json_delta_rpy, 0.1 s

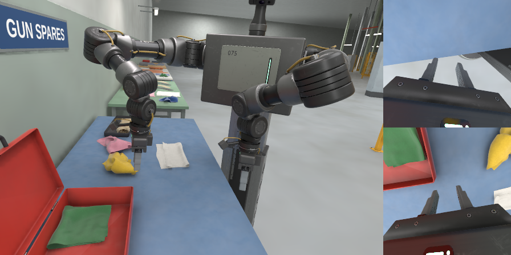R 423 -280 952, -1 -10 -100, -77 -63 7, 43. L 310 79 930, 4 1 -100, -98 -19 -4, 45. Base. Camera 1034 189 1351, -87 -38 -32, -42 90 7

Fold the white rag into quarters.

{"right": {"position": {"x": -11.3, "y": -1.1, "z": -4.5}, "rotation": {"roll": 0.6, "pitch": -0.3, "yaw": -3.9}}, "left": {"position": {"x": -2.7, "y": -13.0, "z": -2.0}, "rotation": {"roll": -0.1, "pitch": 0.4, "yaw": -0.5}}}
